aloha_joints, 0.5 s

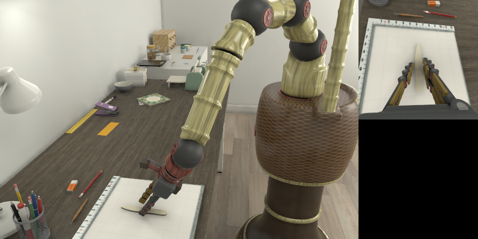R joints -57 50 29 66 122 -39 102, 547 517 40, 53 -16 -83, -1 -98 18, 30. Torso joints 271. Camera 272 1255 693, 19 -89 -42, -98 -20 -3
[-0.987, 0.875, 0.514, 1.154, 2.134, -0.676, 1.780, 0.22, 0.271]

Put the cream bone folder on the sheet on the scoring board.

[-1.014, 0.786, 0.506, 1.222, 2.177, -0.707, 1.752, 0.25, 0.271]
